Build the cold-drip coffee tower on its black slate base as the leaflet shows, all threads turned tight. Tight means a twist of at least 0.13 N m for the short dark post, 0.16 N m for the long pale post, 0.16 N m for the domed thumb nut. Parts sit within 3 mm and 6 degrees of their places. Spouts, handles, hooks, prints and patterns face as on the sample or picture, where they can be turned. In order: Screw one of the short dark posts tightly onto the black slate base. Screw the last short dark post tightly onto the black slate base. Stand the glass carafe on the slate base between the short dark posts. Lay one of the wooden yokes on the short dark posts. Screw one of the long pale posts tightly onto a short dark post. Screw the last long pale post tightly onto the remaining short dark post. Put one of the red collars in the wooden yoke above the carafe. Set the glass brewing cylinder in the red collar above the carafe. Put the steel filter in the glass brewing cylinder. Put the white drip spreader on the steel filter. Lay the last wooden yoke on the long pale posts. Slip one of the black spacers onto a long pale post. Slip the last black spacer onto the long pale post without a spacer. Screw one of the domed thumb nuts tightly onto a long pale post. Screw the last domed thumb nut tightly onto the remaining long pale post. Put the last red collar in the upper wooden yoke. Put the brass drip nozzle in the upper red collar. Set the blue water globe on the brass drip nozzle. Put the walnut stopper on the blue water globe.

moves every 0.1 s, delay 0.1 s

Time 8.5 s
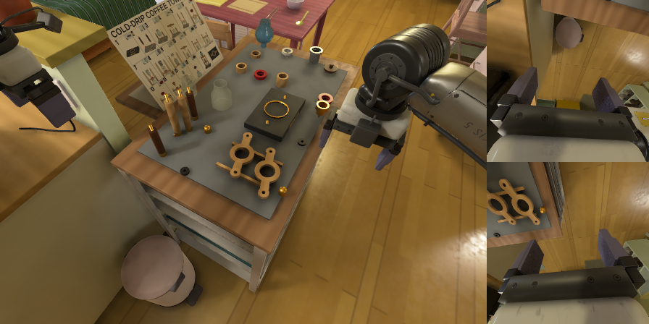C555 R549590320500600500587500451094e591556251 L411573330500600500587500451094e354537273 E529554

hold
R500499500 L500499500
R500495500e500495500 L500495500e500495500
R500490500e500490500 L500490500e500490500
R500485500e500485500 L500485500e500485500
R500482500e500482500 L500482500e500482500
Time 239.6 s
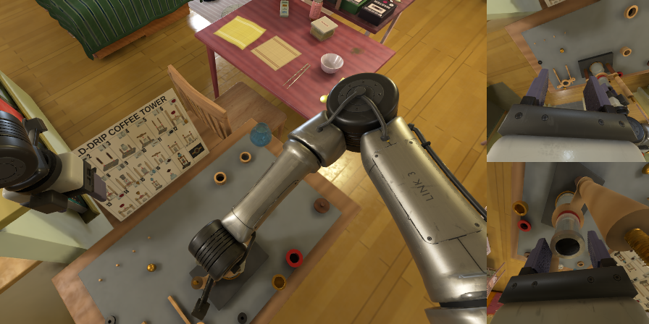C563 R489656261500600500401500517062e548583311 L424612285500600500596500529061e365567228 E485563

hold
hold
R500494500
R500487500
R500476501
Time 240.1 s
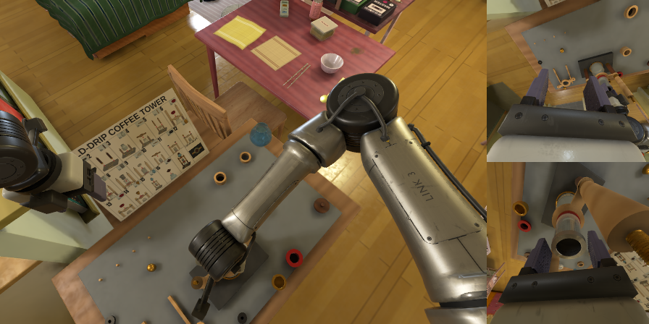C563 R489655261500600500401500517062e548583311 L424612285500600500596500529061e365567228 E485563

R500467500
R500455501e503468502
R500447500e506461502
R501449501e506462500
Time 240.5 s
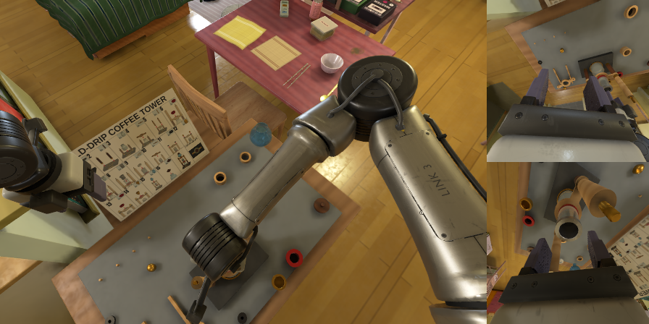C563 R489641261500600500401500517062e549574312 L424612285500600500596500529061e365567228 E485563

R502457503
R506471511500498500500
R510485520500497500500
R516504530499496500500
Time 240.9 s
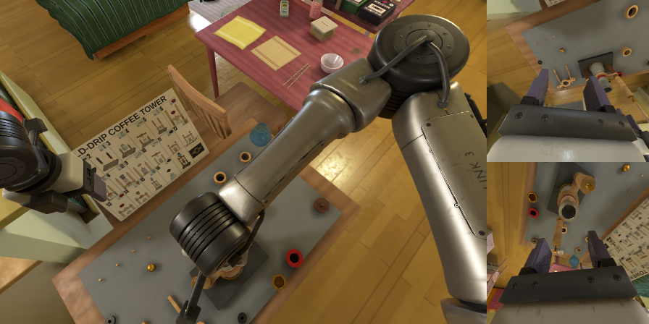C563 R490623263500600500401500516062e554560312 L424612285500600500596500529061e365567228 E485563

R519518537500495500500
R522529541500494500500
R522535543500493500500
R523538543500493500500e537519497
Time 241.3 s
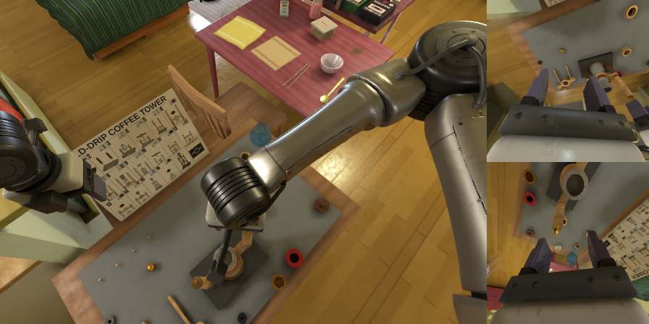C563 R498628278500600500400500508062e570565312 L424612285500600500596500529061e365567228 E485563

R524538543501493500500e531517496
R523538543501493500500e528516495 Le500499500
R523538543500493500500
R523537544500494500500
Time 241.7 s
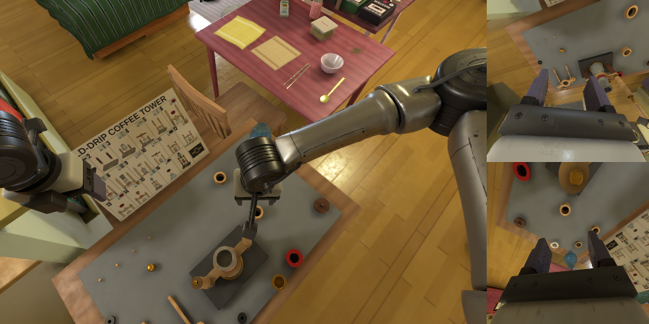C563 R508645297500600500400500498062e584573310 L424612285500600500596500529061e365567228 E485563

R523537544501494500500
R523538543501493500500
R523538543500493500500
R523537543500493500500e503515497
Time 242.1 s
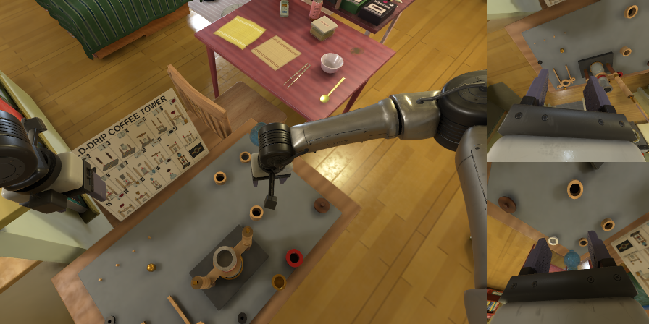C563 R518661315500600500401500488062e591580308 L424612285500600500596500529061e365567228 E485563

R522537543501494500500e499515498
R521537543501494501500e496519498
R521539542500493500500e492522498
R520540541500493500500
